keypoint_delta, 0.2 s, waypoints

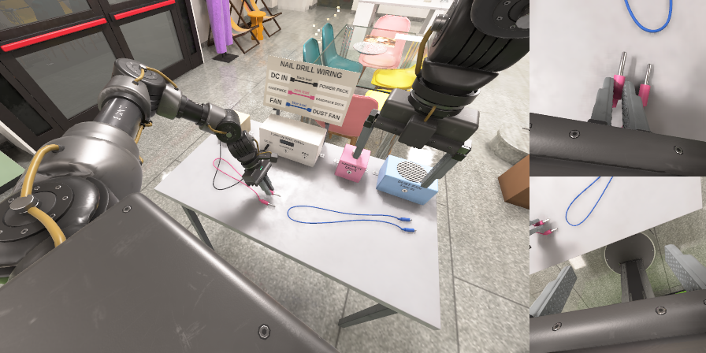R 230 274 257, 0 100 0, 81 0 -58, 110. L 17 621 455, 45 86 -23, -46 0 -89, 12. Camera 1476, 0 77 64, 100 0 0

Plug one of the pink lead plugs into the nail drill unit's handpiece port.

R500500499 L500462501511500523496500503
